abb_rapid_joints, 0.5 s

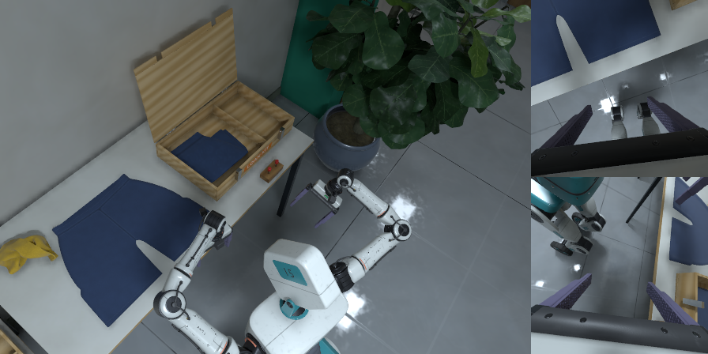R joints 38 99 -12 111 -52 92 -85, 347 -358 965, 17 44 -88, 92 26 30, 128. L joints 120 21 -94 88 118 -98 68, 436 65 970, 0 0 -100, 0 -100 0, 128. Torso joints 206. Base. Camera -101 525 2528, 36 -45 -82, -64 -75 13
T_ROB_R: MoveAbsJ [38.3,99.4,-12.5,111.0,-52.0,92.0,-84.9], vmax, fine, tool0;
T_ROB_R: g_MoveTo 128.0;
T_ROB_L: MoveAbsJ [120.4,20.7,-94.4,87.5,118.3,-97.6,67.7], vmax, fine, tool0;
T_ROB_L: g_MoveTo 128.0;
Set_torso [206.2];
Set_base [0.0,0.0,0.0];

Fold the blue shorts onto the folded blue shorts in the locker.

T_ROB_R: MoveAbsJ [60.3,82.5,-32.1,118.9,-55.9,89.7,-54.7], vmax, fine, tool0;
T_ROB_L: MoveAbsJ [120.4,20.7,-94.4,87.6,118.2,-97.5,67.7], vmax, fine, tool0;
